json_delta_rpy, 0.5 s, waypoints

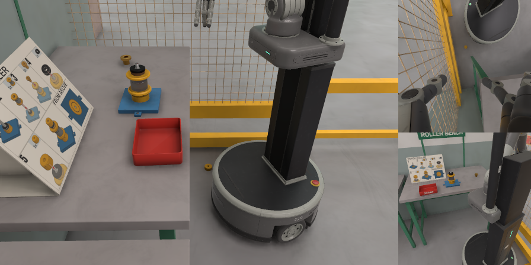R 192 -445 978, 0 1 -100, 52 85 1, 79, tips 0 -52 176, 30 125 157, 0 50 178, -30 125 157. Camera 850 1088 1490, -31 -75 -59, -93 37 1

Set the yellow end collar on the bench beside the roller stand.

{"arm": {"position": {"x": -2.8, "y": -3.6, "z": -6.1}, "rotation": {"roll": -0.4, "pitch": 0.2, "yaw": -0.4}, "grip": 0.53, "thumb": {"thumb_x": 0.0, "thumb_y": -0.4, "thumb_z": 0.0}, "index": {"index_x": 0.0, "index_y": -0.3, "index_z": 0.2}, "middle": {"middle_x": 0.0, "middle_y": 0.4, "middle_z": 0.0}, "ring": {"ring_x": 0.0, "ring_y": 0.0, "ring_z": 0.2}}}
